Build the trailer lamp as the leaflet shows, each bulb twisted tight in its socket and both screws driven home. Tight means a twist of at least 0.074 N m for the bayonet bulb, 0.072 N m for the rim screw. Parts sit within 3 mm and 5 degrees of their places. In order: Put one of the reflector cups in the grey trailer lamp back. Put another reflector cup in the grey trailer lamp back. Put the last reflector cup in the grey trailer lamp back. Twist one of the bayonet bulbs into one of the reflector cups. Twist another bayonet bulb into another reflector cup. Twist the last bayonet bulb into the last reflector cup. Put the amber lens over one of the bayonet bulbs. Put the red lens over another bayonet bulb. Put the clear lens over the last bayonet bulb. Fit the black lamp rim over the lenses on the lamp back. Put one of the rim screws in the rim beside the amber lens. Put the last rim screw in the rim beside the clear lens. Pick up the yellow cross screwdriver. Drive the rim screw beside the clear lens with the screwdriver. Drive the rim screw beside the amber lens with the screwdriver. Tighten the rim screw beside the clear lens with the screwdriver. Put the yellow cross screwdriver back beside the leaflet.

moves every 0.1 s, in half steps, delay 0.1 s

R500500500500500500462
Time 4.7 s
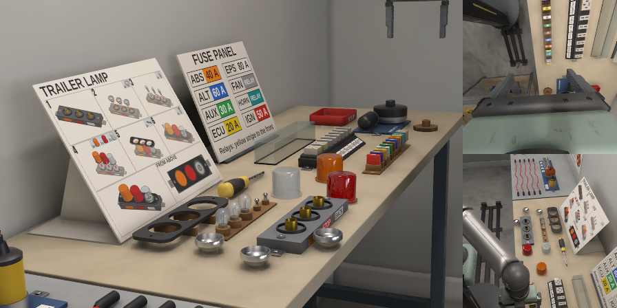C513 R612537689500600500411500545110e632464602

R495502491500498500500
R488506477500496500500
R477510451500492500500
R465516428500486500500
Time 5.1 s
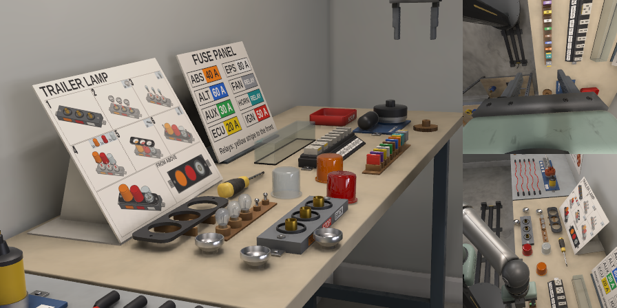C513 R610539684500600500409500542072e632462598

R459520413500484500500
R458522407500482500500
R456522405500482500500
R454520405500482500500
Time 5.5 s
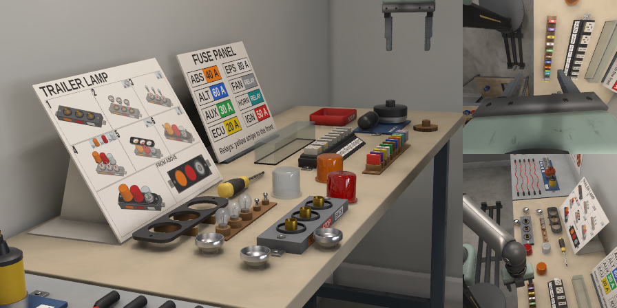C513 R602543666500600500405500531072e634457588

R454522407500482500500
R456522407498482500500
R456522405498482500500
R456522407500482500500
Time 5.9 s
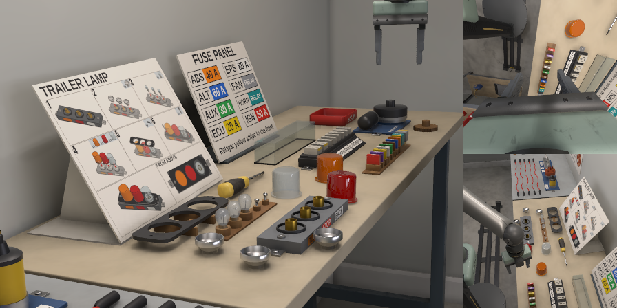C513 R591548645500600500402500518072e637454576

R456522407500482500500
R456522407498482500500
R454520405498482500500
R454522405500484500500
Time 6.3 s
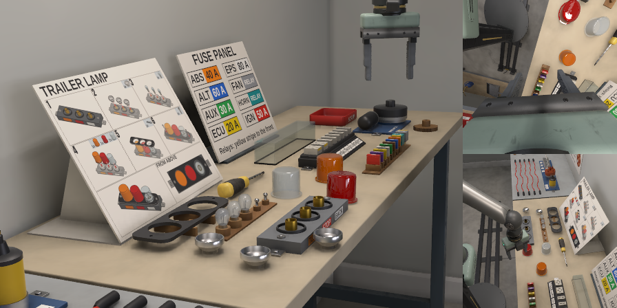C513 R582553624500600500400500504072e639452569

R456522407500484502500
R456522407498482502500
R456522407498482500500
R454522407500482500500
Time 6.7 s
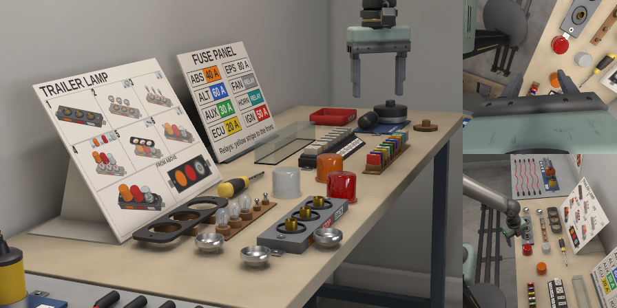C513 R572558602500600500400500490072e639452565

R456522407500482500500
R456522405500482500500
R454522407500482500500
R454522407498482500500e465508504
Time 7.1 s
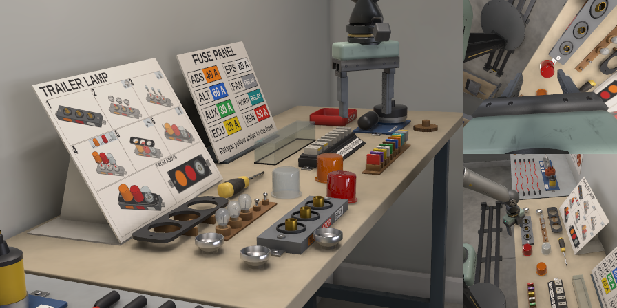C513 R562563581500600501403501477072e635453564

R454522407498482502500e461510506
R456522407500482502500e456510501
R456522405500482500500
R456522407498482500500
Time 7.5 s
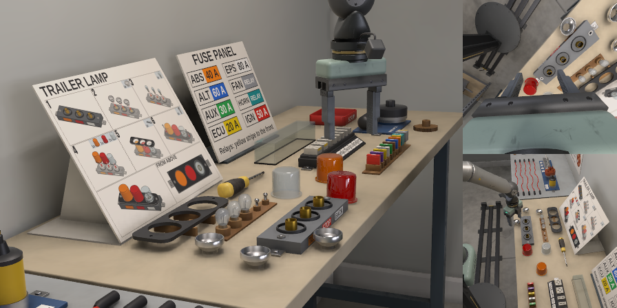C513 R550569557500600501408501461072e622456564

R456524407498482502500
R456526407500482502500
R461534417500484500500
R471542437500486500500
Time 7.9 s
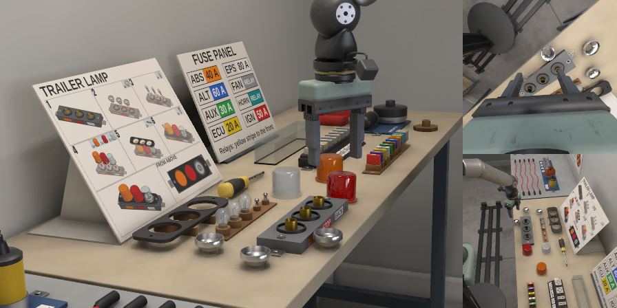C513 R542574539500600500413500450072e612459561

R480540460500490500500
R492532481500494500500
R496520496498496502500
hold
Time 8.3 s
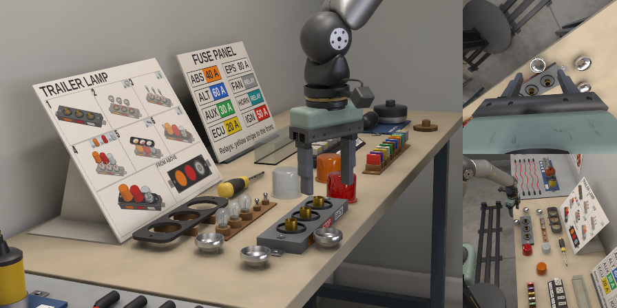C513 R538582531500600500417501445072e602465559

hold
hold
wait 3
R500502500500510500500
R500502500500522500500
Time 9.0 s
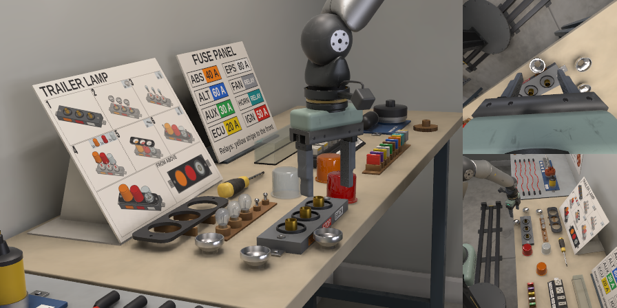C513 R538582532500600500416500445072e602465559

R500506502500540500500
R502508504500554500500
R502510502500562500500
R502510502500566500500
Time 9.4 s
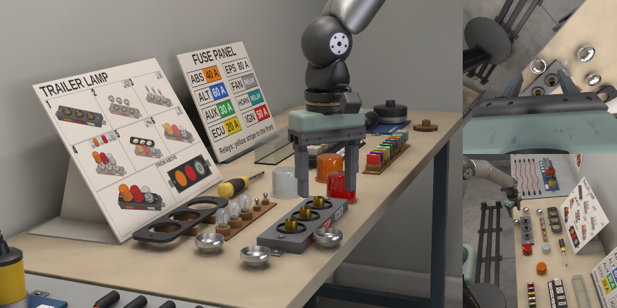C513 R538583532500600500403500476072e602465556

R500510502500566498500
R500510504500566498500
R500510502500566500500
R502510502500566500500
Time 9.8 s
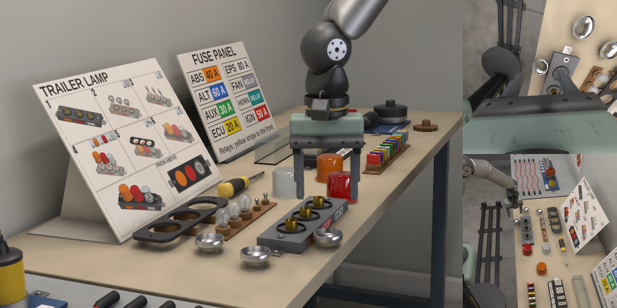C513 R538586533500600500404500528072e601465552

R502512502502566500500
R502512504502566500500
R500510502500566500500
R500510504500566500500
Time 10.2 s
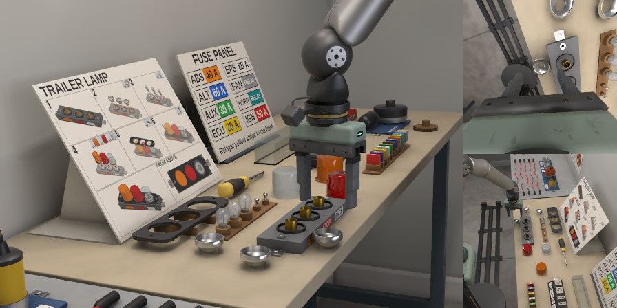C513 R539588533500600500426500567072e601466549

R500510502500566500500
R502510502500566500500
R500510502500564500500
R500510502500564500500
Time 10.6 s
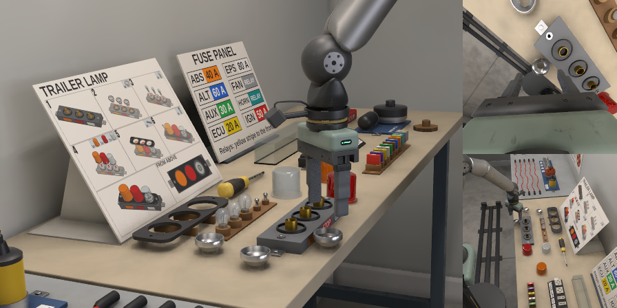C513 R539591534500600500474500597072e600467544

R500508502500556500500
R500506502500546500500
R500506500500532500500e498502498
R500504500500518500500
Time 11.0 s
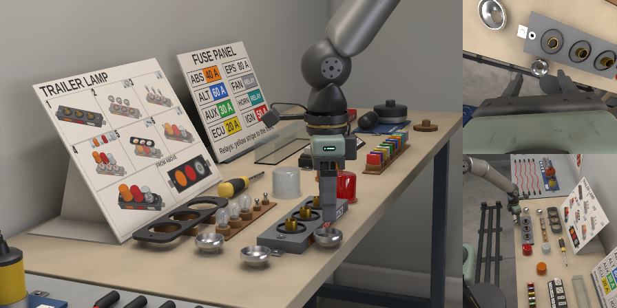C513 R539592534500600500511500599072e600468541

R500500502500508500500
hold
hold
hold
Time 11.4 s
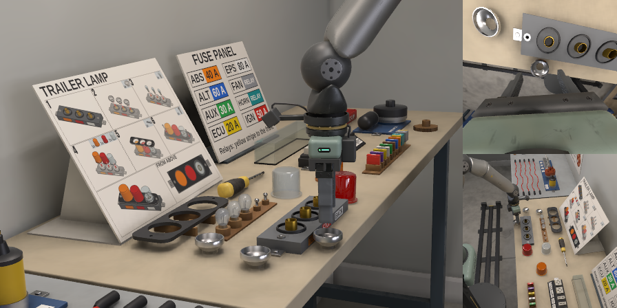C513 R539593534500600500520500598072e600468541

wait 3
R502512500500500500488
R502526498
R500538498
R500544500
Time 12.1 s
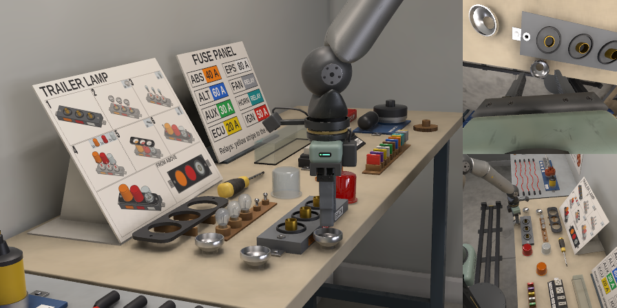C513 R539596534500600500520500598060e597470540

R500536502
R502522500
hold
R500504500
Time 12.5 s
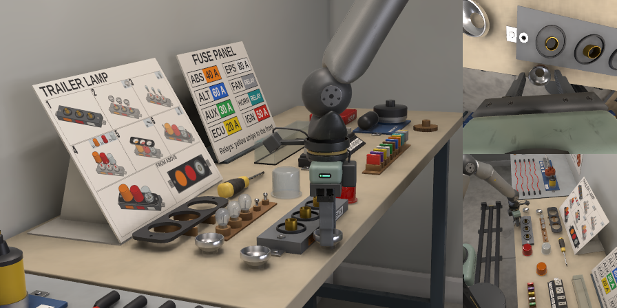C513 R539603534500600500520500598060e594473540

R500502500500500502481
R500500500
hold
hold
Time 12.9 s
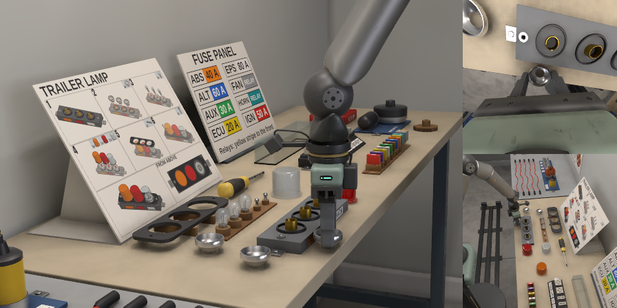C513 R539603534500600500520500598046e594472540

hold
hold
R500492500500492500500
R500482500500478500500
R498470502500462500500
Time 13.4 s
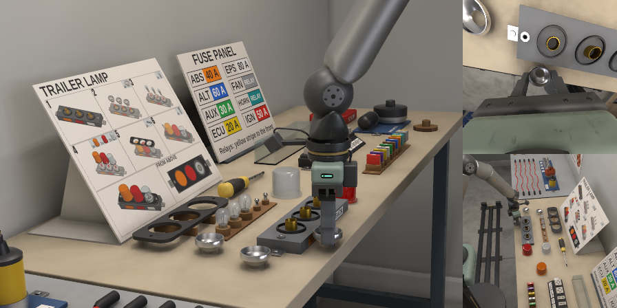C513 R539601534500600500512500599046e595471541

R496458504500448498500
R493452505500438498500
R487454509500434500500
R476466514500436500500
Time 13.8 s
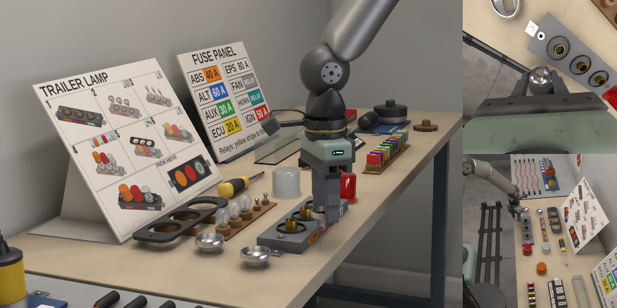C513 R537591535500600500467500594046e599467546

R468478521500436500500
R461498524500436500500
R461512526500438500500
R467516523500444500500
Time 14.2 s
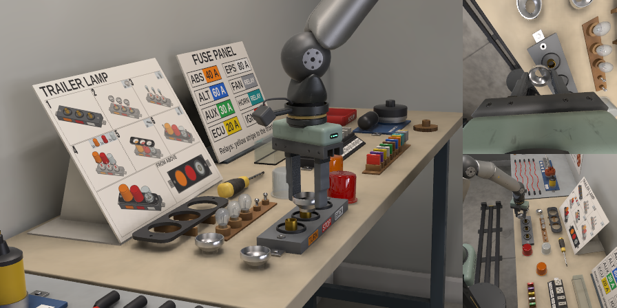C513 R529590541500600500426500567046e594470553

R474514517500454502500
R483512510500468502500
R491510505500482500500
R496506502500492500500
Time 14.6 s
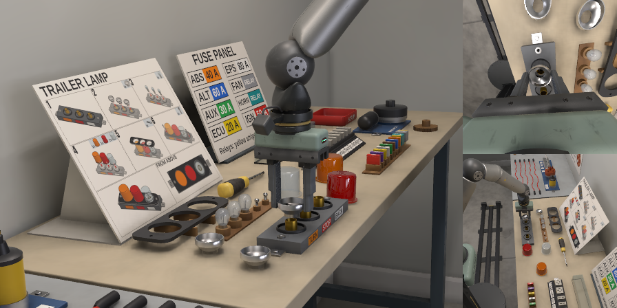C513 R525593543500600500411500546046e590473556

hold
hold
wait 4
R500506500
R500514500
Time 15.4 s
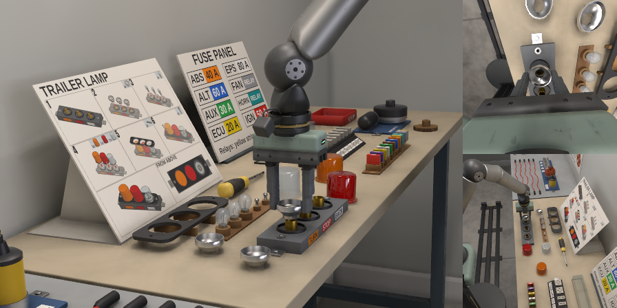C513 R525593543500600500411500545046e590473556

R500520500
R500520500
R500516500500498500500
R500512500
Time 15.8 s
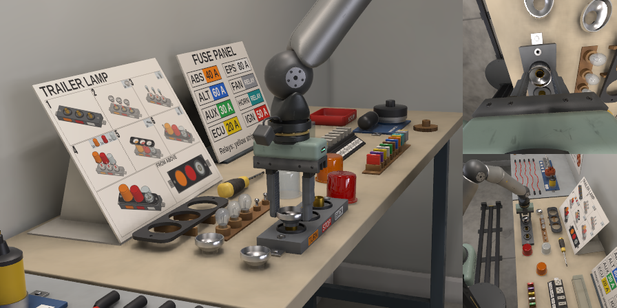C513 R525597543500600500411500545046e588475556

hold
hold
R500500500
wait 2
R500500500500500500511
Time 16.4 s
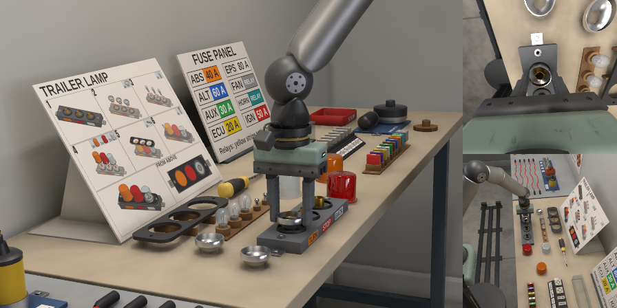C513 R525598543500600500410500544046e587475556

hold
hold
hold
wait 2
R500484500
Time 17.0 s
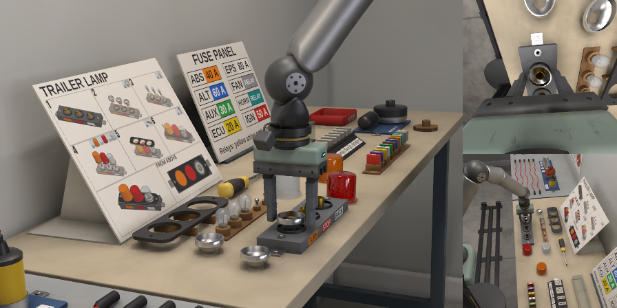C513 R525598543500600500410500544057e587475556

R496470496
R481466468
R462472438500500500515
R452484420
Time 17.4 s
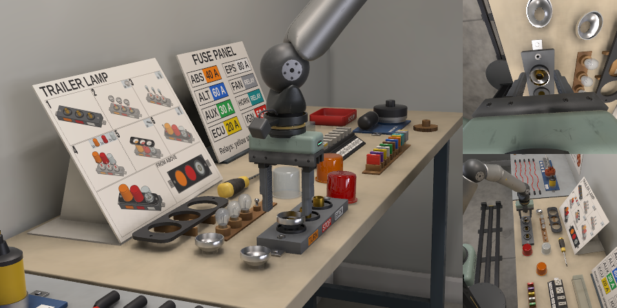C513 R521592536500600500410500544061e588475553

R448494418
R454500425500502500500
R463504436
R474508459
